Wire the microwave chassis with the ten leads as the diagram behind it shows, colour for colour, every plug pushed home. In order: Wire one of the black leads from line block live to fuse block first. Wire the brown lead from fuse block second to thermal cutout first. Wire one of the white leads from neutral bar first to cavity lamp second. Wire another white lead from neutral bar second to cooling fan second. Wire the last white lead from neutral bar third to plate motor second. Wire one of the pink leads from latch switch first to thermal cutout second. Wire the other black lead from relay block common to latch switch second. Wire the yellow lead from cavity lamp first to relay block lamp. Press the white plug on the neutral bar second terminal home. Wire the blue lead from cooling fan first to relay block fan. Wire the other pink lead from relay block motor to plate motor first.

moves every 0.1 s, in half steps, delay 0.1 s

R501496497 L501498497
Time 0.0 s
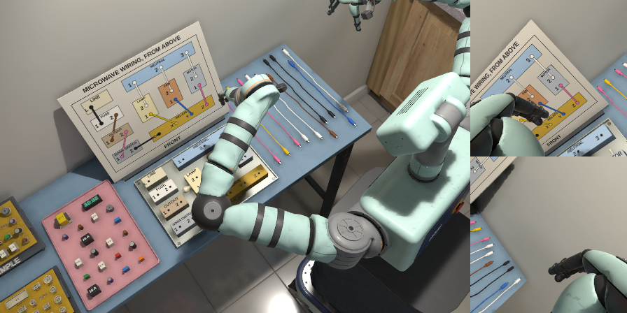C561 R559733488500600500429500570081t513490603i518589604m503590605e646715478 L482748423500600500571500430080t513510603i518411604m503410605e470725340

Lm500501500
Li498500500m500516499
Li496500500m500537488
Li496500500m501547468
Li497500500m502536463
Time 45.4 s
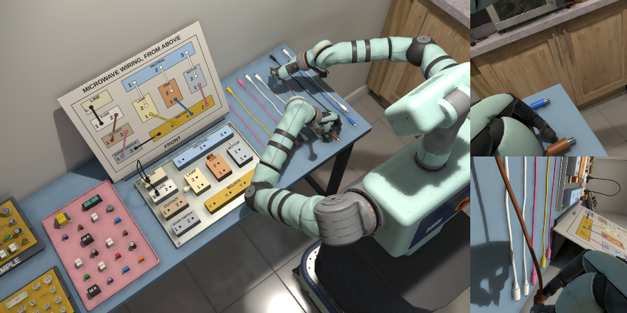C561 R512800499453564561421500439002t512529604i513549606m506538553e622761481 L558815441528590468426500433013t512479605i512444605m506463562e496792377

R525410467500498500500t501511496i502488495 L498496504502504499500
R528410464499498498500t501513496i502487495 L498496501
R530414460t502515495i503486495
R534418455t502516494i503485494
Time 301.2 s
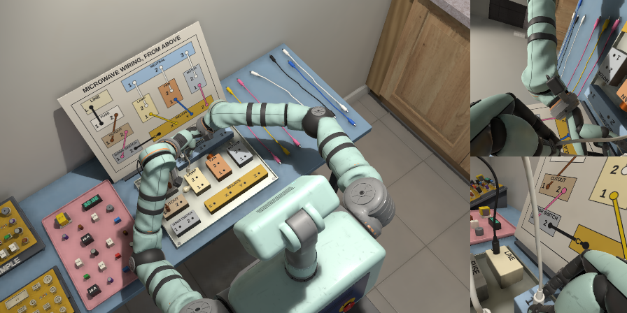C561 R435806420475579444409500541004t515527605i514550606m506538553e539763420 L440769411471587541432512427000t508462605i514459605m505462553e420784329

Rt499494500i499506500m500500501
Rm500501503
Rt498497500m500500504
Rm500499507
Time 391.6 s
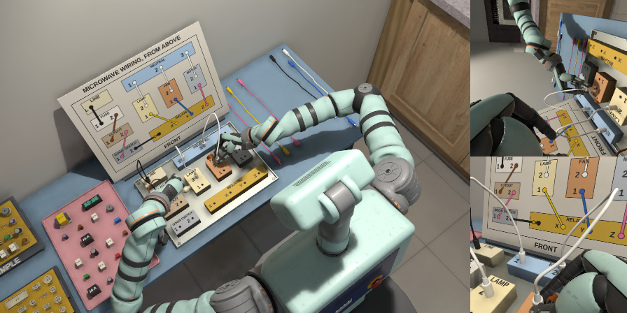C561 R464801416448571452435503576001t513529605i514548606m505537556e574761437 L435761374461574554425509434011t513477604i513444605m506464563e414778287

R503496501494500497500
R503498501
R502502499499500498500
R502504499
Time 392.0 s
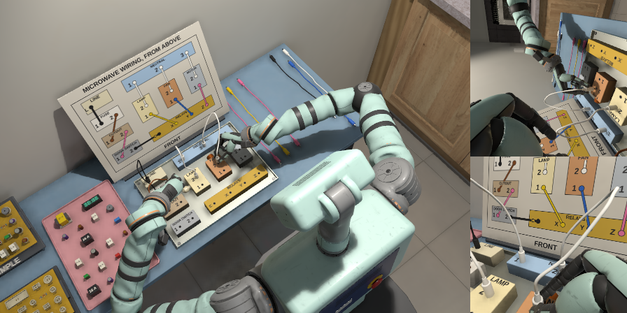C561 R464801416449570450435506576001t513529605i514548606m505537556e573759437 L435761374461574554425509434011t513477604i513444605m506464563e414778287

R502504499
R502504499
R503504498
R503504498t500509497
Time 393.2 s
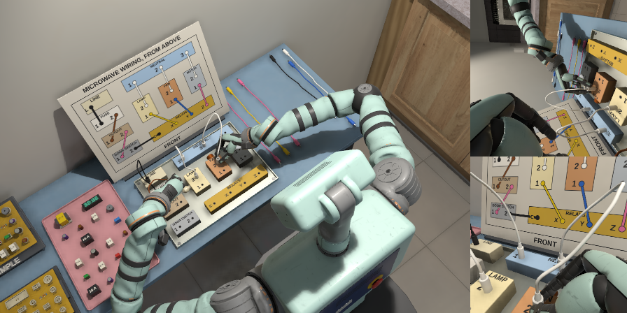C561 R464803416449570450435506576001t513529605i513548606m505538553e574761437 L435761374461574554425509434011t513477604i513444605m506464563e414778287

R502506496m500500499
hold
R502506499
hold
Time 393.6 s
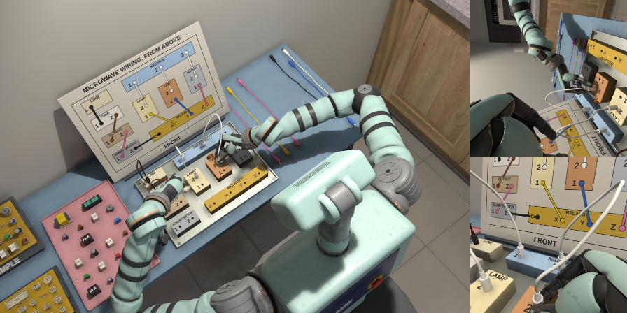C561 R464804416449570450435506576001t513529605i513548606m505538553e574761437 L435761374461574554425509434011t513477604i513444605m506464563e414778287

hold
R500502496
R500500496t500513495i502487495
R500500496t500505499i501495499
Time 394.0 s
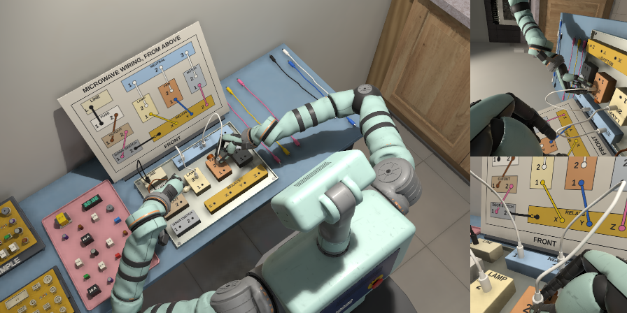C561 R464804416449570450435506576001t513529605i514548606m505538553e573761437 L435761374461574554425509434011t513477604i513444605m506464563e414778287

Rt500499500i500501500
Rt500499500i500501500
Rt500499500i500502500
Rt500498500i499502500
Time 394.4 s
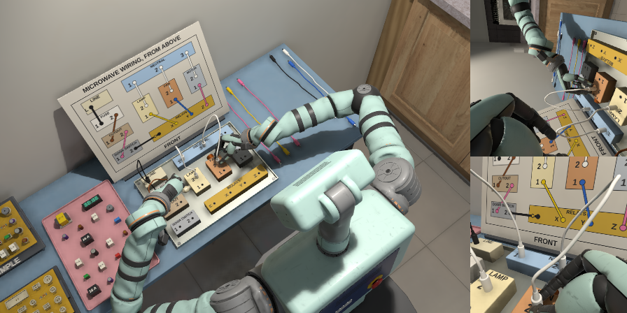C561 R464804416449570450435507576003t513527605i514549606m505538552e573761437 L435761374461574554425509434011t513477604i513444605m506464563e414778287

Rt500495499i499506499m500500501
Ri499505499m500500502
Rt500499500i500503500m500499506
Ri500501500m500499504
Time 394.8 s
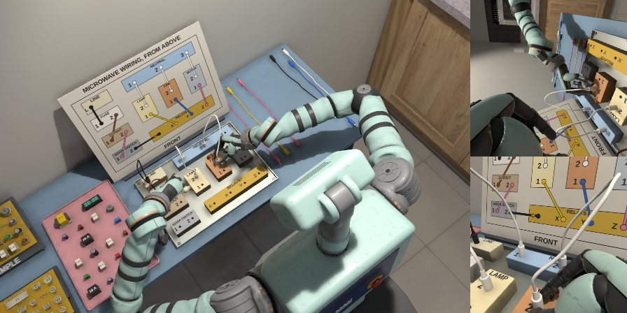C561 R464804416449570450435507576009t513524604i513554605m505538553e573761436 L435761374461574554425509434011t513477604i513444605m506464563e414778287

Rm500499506
hold
Rm500500504
hold
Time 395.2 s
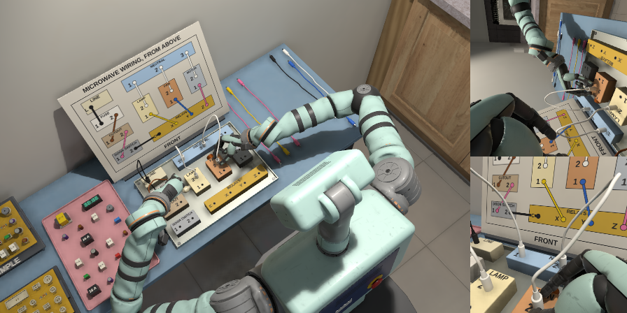C561 R464804416449570450435507576009t513524605i513555605m506536560e573761436 L435761374461574554425509434011t513477604i513444605m506464563e414778287

hold
R500494496508500498500
R499490494514500497500
R500492496510500497500
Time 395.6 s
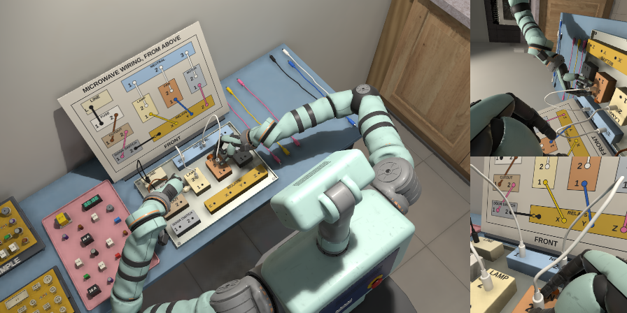C561 R464804415450573453435504576008t513524605i513555605m506536562e573761436 L435761374461574554425509434011t513477604i513444605m506464563e414778287

hold
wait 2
Rt499506500i500495500
hold
Rt500506500i501494500
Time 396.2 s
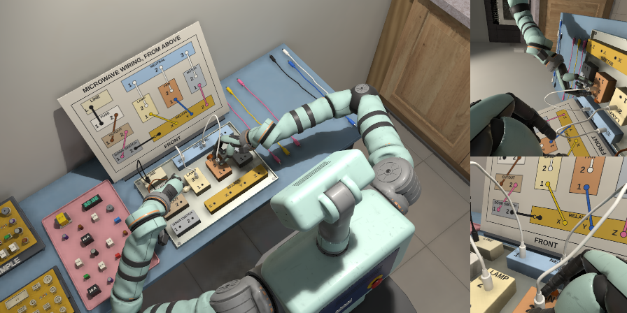C561 R463803415451575455435503576007t513525605i513554606m506536562e572761437 L435761374461574554425509434011t513477604i513444605m506464563e414778287

Rt500501500i501494500
Rt500504499i500497499
Rt501508497i501493497m500500499
Rt501513496i501490496m500500497
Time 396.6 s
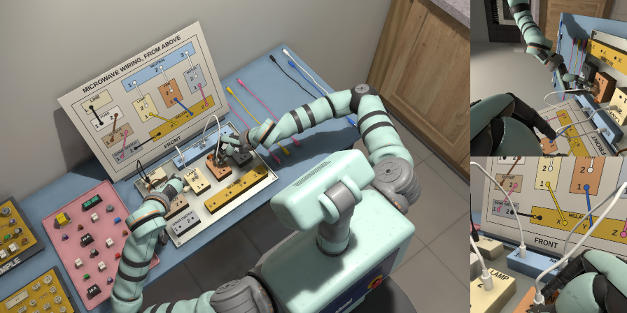C561 R463803415451575455435503576002t513528605i513549606m506536562e572761437 L435761374461574554425509434011t513477604i513444605m506464563e414778287

Rt501513496
R502496499i502489496m500500497
Rm500500497
hold
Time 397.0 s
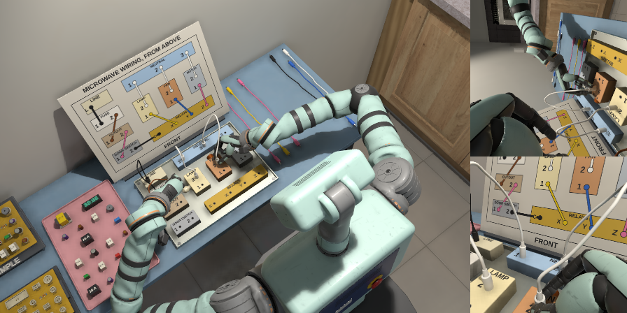C561 R463803415451575455435503576000t513530605i513549605m506536559e572761437 L435761374461574554425509434011t513477604i513444605m506464563e414778287

Rm500500497
hold
R502498499t502517493i503484493m500500497
R502500499t502521491i503480491
R503502498t502522491i503480491m500501498
R504502500
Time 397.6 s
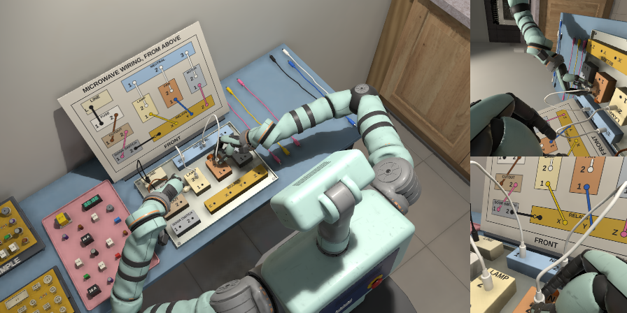C561 R463804415451575455435503576000t513530604i515549605m506537554e572761437 L435761374461574554425509434011t513477604i513444605m506464563e414778287

R503502501t502521491
R503504501
R503506501
hold
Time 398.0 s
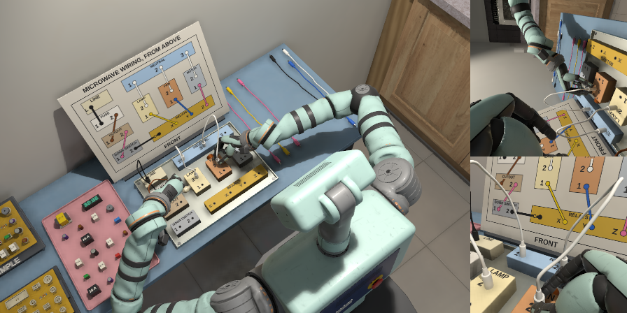C561 R464804415451574455435503576000t513531604i515549605m506538553e572761436 L435761374461574554425509434011t513477604i513444605m506464563e414778287

hold
R503506501
R503510501
R503512501
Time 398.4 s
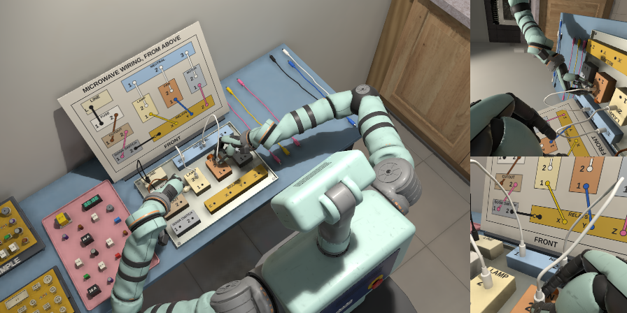C561 R464804415451574455435503576000t514531604i515549605m506538553e572761436 L435761374461574554425509434011t513477604i513444605m506464563e414778287

R503512501
hold
hold
R500512500
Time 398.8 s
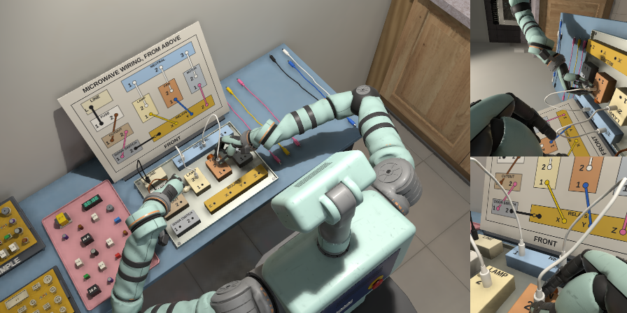C561 R464805415450574455435503576000t514531604i516549605m506538553e572762436 L435761374461574554425509434011t513477604i513444605m506464563e414778287

R500514500
R502512499
hold
R502508499
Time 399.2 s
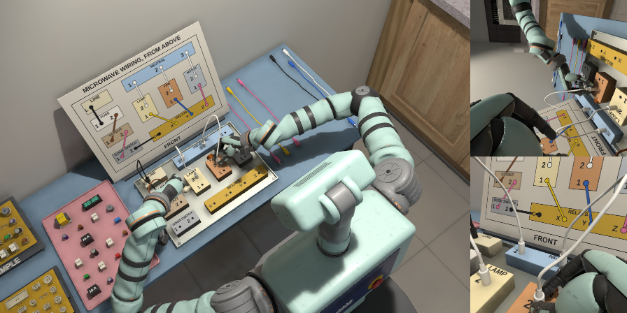C561 R464806415451574455435503576000t515531604i515549605m506538553e572762436 L435761374461574554425509434011t513477604i513444605m506464563e414778287

Rt502521491i502479490
hold
R502504499
R503500501t501516494i502484494
R503500501t500506498i501494498
Rt501500500i501500500
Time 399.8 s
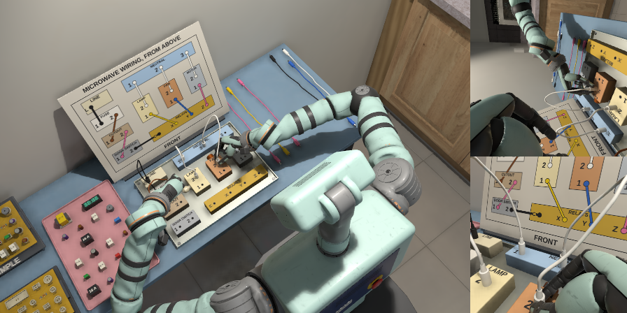C561 R464805415451574455435503576000t514531604i513549605m506538553e572762436 L435761374461574554425509434011t513477604i513444605m506464563e414778287

Rt501499500i501501500
Rt500499500i500502500
Rt500498500i500502500
Rt499494500i500505500m500500501
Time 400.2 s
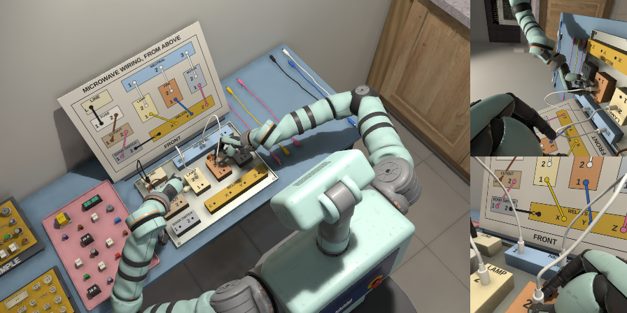C561 R464806416451575455435503576004t515528605i514551605m506538553e572762436 L435761374461574554425509434011t513477604i513444605m506464563e414778287

Rt498494500i499504500m500499505
Rm500500505
R502496499t499498500m500500505
R503494501m500500504
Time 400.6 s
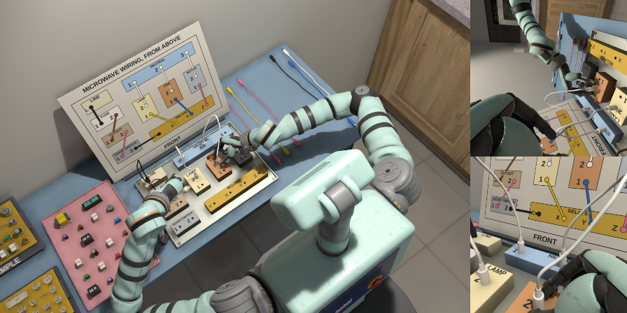C561 R464806416451575455435503576011t513522605i513556606m506537557e572762436 L435761374461574554425509434011t513477604i513444605m506464563e414778287

R511476507m500499503
R520456514t499500500m499499503
R522436518m499500502e520442512
R522424518
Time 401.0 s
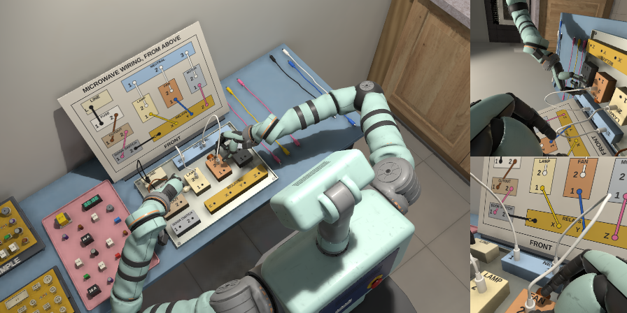C561 R466799418451575455435503576011t513522605i513556606m505536561e574758437 L435761374461574554425509434011t513477604i513444605m506464563e414778287

R518420515502496499500 L505498502497500499500
R514424513506494499500 L508498502496500498500
R511432512508492498500 L514498504494502497500
R508442514512490498500 L520498507492502493500
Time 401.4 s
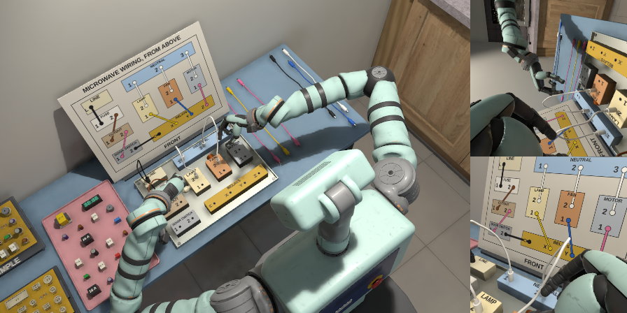C561 R470783421452576456433501574011t513522605i513556606m505536562e579744439 L436761374462576553425509434011t513477604i513444605m506464563e413777288

R503454514519486496500 L526498510488502491500e491480528
R502466512522482494500 L532498512485502490500
R500478512524480493500 L536500514481502488500
R497486511526478492500 L539500517480502486500
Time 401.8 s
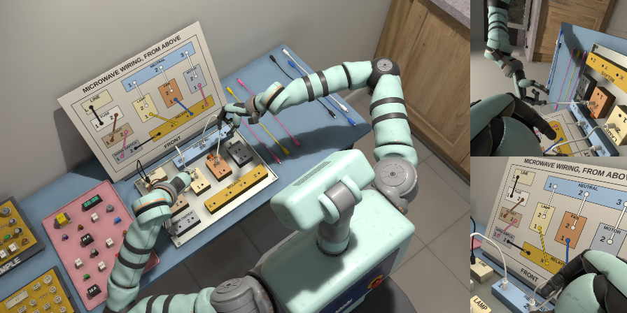C561 R471775425460584463425493566011t513522605i513556606m505536562e579735438 L442761377468584545425507434011t513477604i513444605m506464563e411772293

R497488511528478493500 L539500517480504486500
R497488511528478493500 L539500517482504485500
R496488509527476494500 L539500517482504485500
R496488509527478494500 L539500517481504488500e504486548
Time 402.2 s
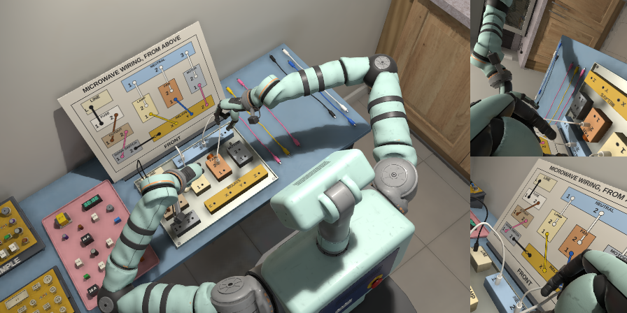C561 R470773428471592475414486549011t513522605i513556606m505536562e577731438 L450763380479592532424505435011t513477604i513444605m506464563e409764302

R498490508528478493500 L539500517481502488500e505488550
R499488510528478493500 L539500517482502485500
R497488511528478493500 L539500517482504485500
R496488509528478493500 L539500517480504486500
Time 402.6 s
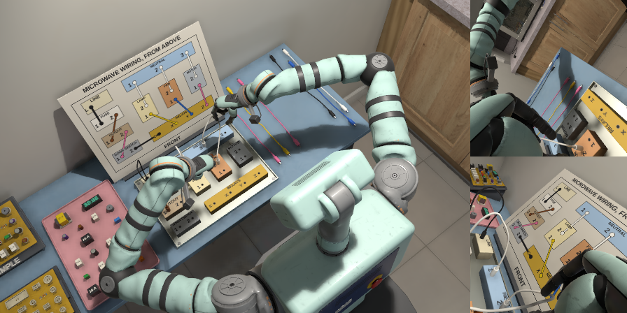C561 R469771431479597491406482530011t513522605i513556606m505536562e574729438 L459764384489598518423503436011t513477604i513444605m506464563e410760312

R498490508527478494500e489488497 L539502517480502486500
R498490508527478494500 L539502517480502486500
R498488508528478493500 L539502517481504488500
R498490508528476493500 L539502517483504487500
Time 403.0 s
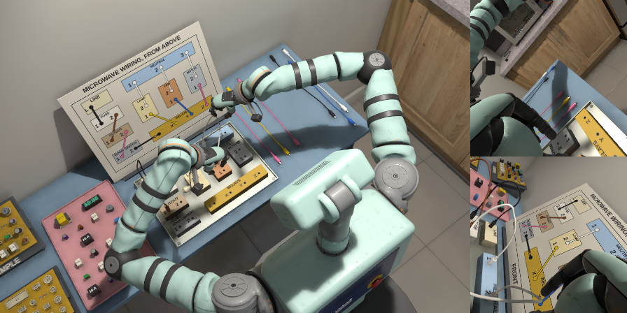C561 R468769434484598509402483509011t513522605i513556606m505536562e572726437 L468765388500600502422501437011t513477604i513444605m506464563e412757321

R498490508528476493500 L539502517482502485500
R499490510528478493500 L538502518480502486500
R498490508528478493500 L538500518481502488500e523506540
R498490508527478494500 L538502515483502487500
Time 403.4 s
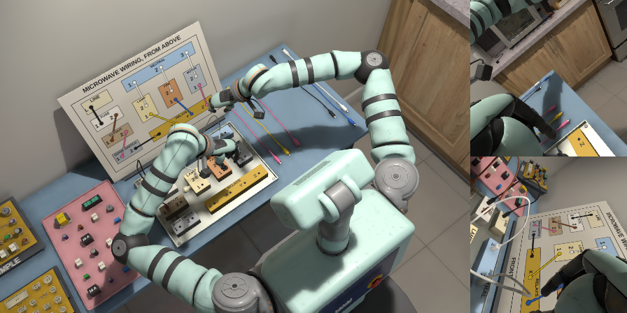C561 R467768437486595528401489488011t513522605i513556606m505536562e570725437 L477766392510599487421500439011t513477604i513444605m506464563e416756330

R499490510527478494500 L538504515482502485500
R499490510528478493500 L539502517480502486500
R498492508528478493500 L539502517480504486500
R498492508527480494500 L536502514483502487500
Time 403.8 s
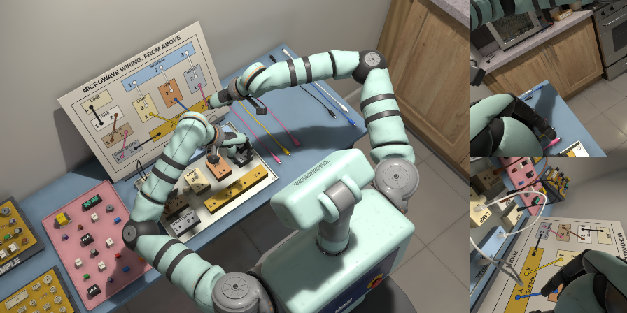C561 R467766440484588545405498470011t513522605i513556606m505536562e568725436 L486766395520594472420500441011t513477604i513444605m506464563e422757339

R500494504516488496500 L523502508491500492500
hold
R500496496
hold
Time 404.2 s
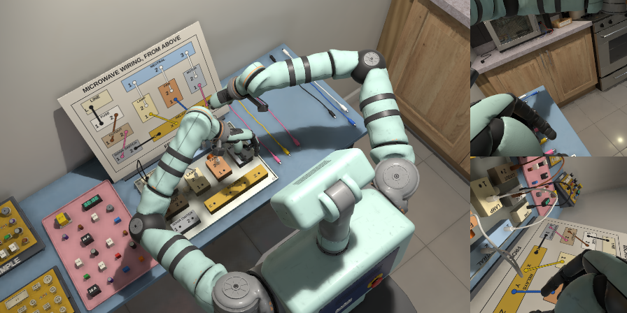C561 R467765442483584552407504463011t513522605i513556606m505536562e568724436 L490767397525590465419500441011t513477604i513444605m506464563e425757343

hold
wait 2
R500496496
hold
hold
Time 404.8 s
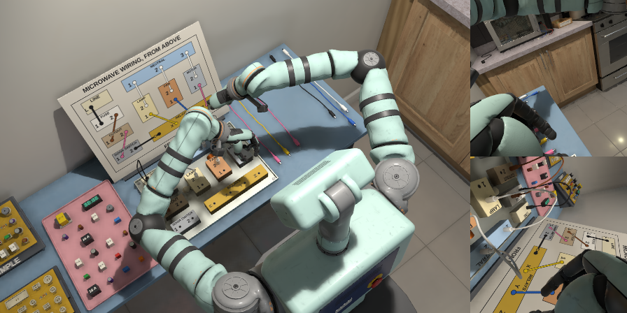C561 R466765442483584551407504463011t513522605i513556606m505536562e567724436 L490767397525591466419500441011t513477604i513444605m506464563e425758343

R501498497
hold
B500498500
B500491500
B501482500
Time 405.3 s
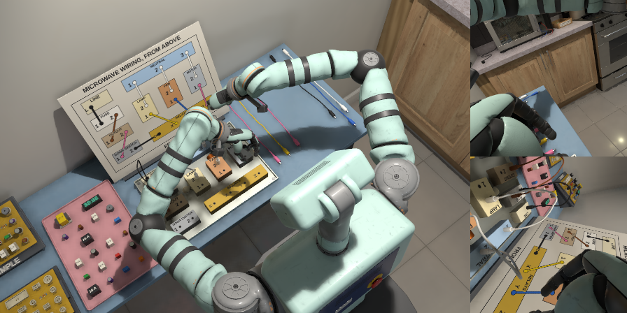C561 R466765442483584552407504463011t513522605i513556606m505536562e568724436 L490767397525591466419500441011t513477604i513444605m506464563e425758343

B501473500
B501464499
B502455499
B502448499
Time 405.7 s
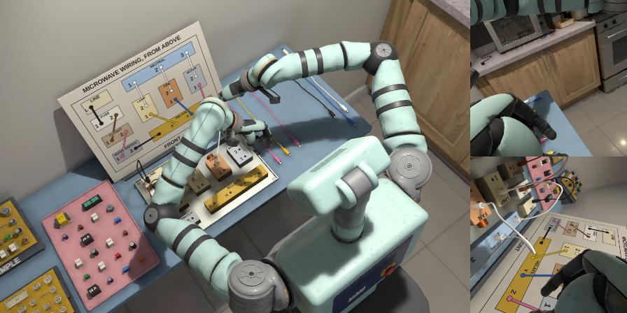C561 R477765450483584552407504463011t513522605i513556606m505536562e577724443 L501767405525591466419500441011t513477604i513444605m506464563e435758350

B502443499
B502438499
B502435499
B503433499
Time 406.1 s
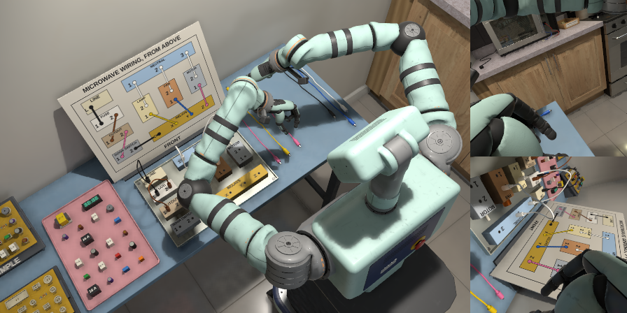C561 R498765466483584552407504463011t513522605i513556606m505536562e597724458 L522767422525591466419500441011t513477604i513444605m506464563e454758366

B503433499
B502434499
B502436499
B502440499
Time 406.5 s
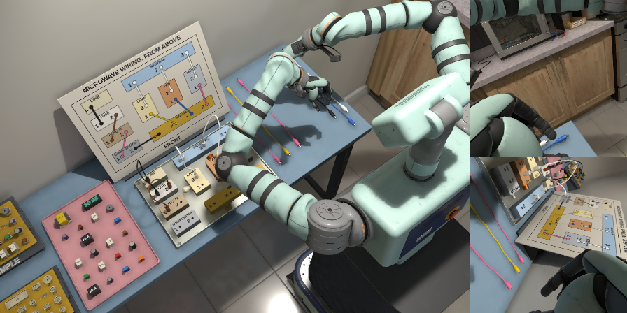C561 R523765485483584551407504464011t513522605i513556606m505536562e621724477 L546767440525591465419500442011t513477604i513444605m506464563e478758384

B502445499
B502451499
B502459500
B501468500
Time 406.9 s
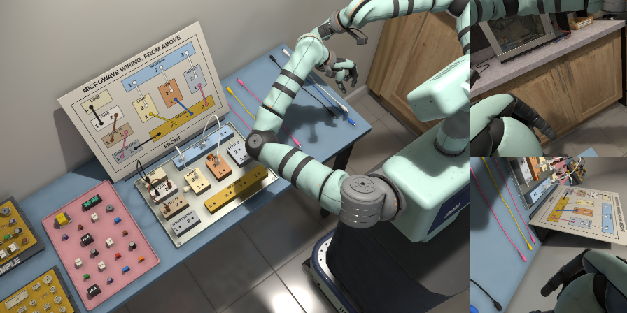C561 R542765500483584551407503464011t513522605i513556606m505536562e641724491 L565767455524591465419500442011t513477604i513444605m506464563e498758399

B501476500
B501485500
hold
hold
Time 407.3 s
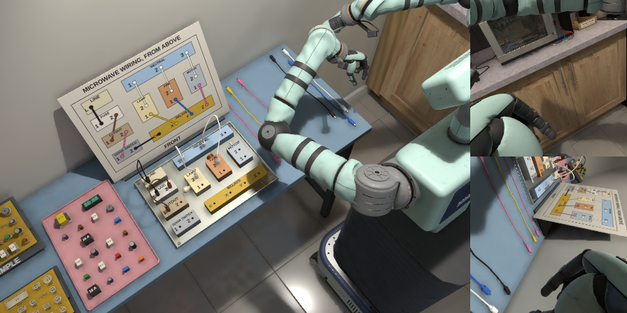C561 R549765505483584552407504464011t513522605i513556606m505536562e649724498 L573767460524591465419500442011t513477604i513444605m506464563e506758406

hold
hold
hold
hold
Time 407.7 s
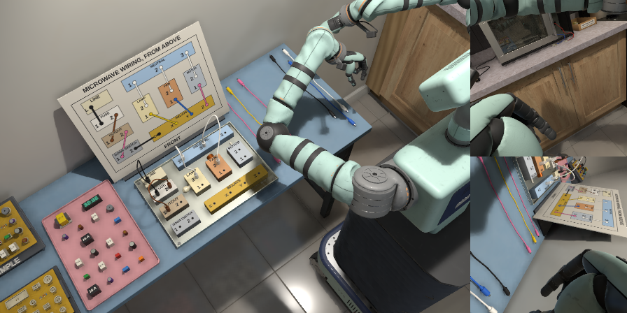C561 R548765505483584552407504464011t513522605i513556606m505536562e650724498 L572767460525591466419500442011t513477604i513444605m506464563e507758406

hold
hold
R497502499t500501500 L499502498
R484532516506494503500t500499500i500501500 L496528505
